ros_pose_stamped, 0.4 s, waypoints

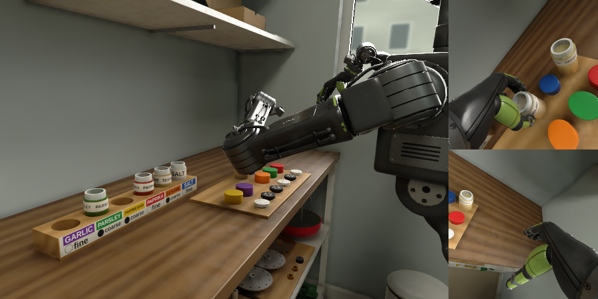R 453 -369 255, 0 -1 -100, 100 0 0, 96, tips 15 -12 123, 21 106 124, 4 106 125, -13 107 122, -28 104 102. L 575 20 78, 0 0 -100, -100 10 0, 47, tips 15 -14 125, 24 -76 126, 6 -76 126, -10 -40 66, -21 -39 60. Base. Camera -132 811 333, 69 -69 -21, -70 -71 2
right_pose: {position: {x: 0.4529, y: -0.3692, z: 0.2551}, orientation: {x: 0.707, y: 0.707, z: -0.003, w: 0.001}}
right_gripper: {position: 0.0960}
right_thumb: {thumb_x: 0.0150, thumb_y: -0.0120, thumb_z: 0.1231}
right_index: {index_x: 0.0211, index_y: 0.1056, index_z: 0.1242}
right_middle: {middle_x: 0.0040, middle_y: 0.1063, middle_z: 0.1253}
right_ring: {ring_x: -0.0125, ring_y: 0.1067, ring_z: 0.1216}
right_little: {little_x: -0.0281, little_y: 0.1044, little_z: 0.1022}
left_pose: {position: {x: 0.5752, y: 0.0204, z: 0.0775}, orientation: {x: -0.672, y: 0.741, z: -0.001, w: 0.000}}
left_gripper: {position: 0.0473}
left_thumb: {thumb_x: 0.0154, thumb_y: -0.0136, thumb_z: 0.1246}
left_index: {index_x: 0.0239, index_y: -0.0762, index_z: 0.1255}
left_middle: {middle_x: 0.0062, middle_y: -0.0755, middle_z: 0.1259}
left_ring: {ring_x: -0.0097, ring_y: -0.0401, ring_z: 0.0657}
left_little: {little_x: -0.0214, little_y: -0.0391, little_z: 0.0596}
base: {forward: 0.0000, left: 0.0000, turn_left: 0.000}

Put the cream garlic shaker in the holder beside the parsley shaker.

right_pose: {position: {x: 0.4527, y: -0.3690, z: 0.2552}, orientation: {x: 0.707, y: 0.707, z: -0.004, w: 0.001}}
left_pose: {position: {x: 0.5749, y: 0.0213, z: 0.0873}, orientation: {x: -0.672, y: 0.741, z: -0.001, w: 0.000}}
left_gripper: {position: 0.0291}
left_thumb: {thumb_x: 0.0174, thumb_y: -0.0412, thumb_z: 0.1195}
left_index: {index_x: 0.0229, index_y: -0.0638, index_z: 0.1235}
left_middle: {middle_x: 0.0062, middle_y: -0.0631, middle_z: 0.1217}
left_ring: {ring_x: -0.0097, ring_y: -0.0401, ring_z: 0.0627}
left_little: {little_x: -0.0204, little_y: -0.0391, little_z: 0.0566}
